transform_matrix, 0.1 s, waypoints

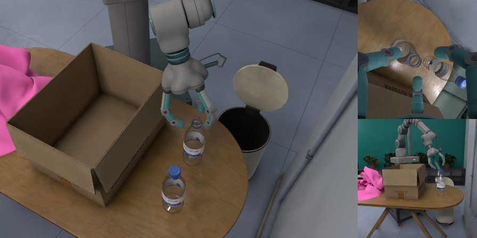R 712 47 825, 39 18 -90, 77 -60 21, 70, tips 0 -44 179, 39 23 179, -39 23 179. Camera 1235 -194 1582, -56 20 -80, 30 95 4
matrix: 0.503 0.770 0.392 0.712 0.777 -0.602 0.184 0.047 0.378 0.212 -0.901 0.825; gripper: 0.070; thumb: 0.000 -0.044 0.179; index: 0.039 0.023 0.179; middle: -0.039 0.023 0.179

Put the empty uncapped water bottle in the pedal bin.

matrix: 0.508 0.762 0.401 0.711 0.774 -0.608 0.176 0.046 0.378 0.222 -0.899 0.807; gripper: 0.059; thumb: 0.000 -0.042 0.179; index: 0.037 0.022 0.179; middle: -0.037 0.022 0.179
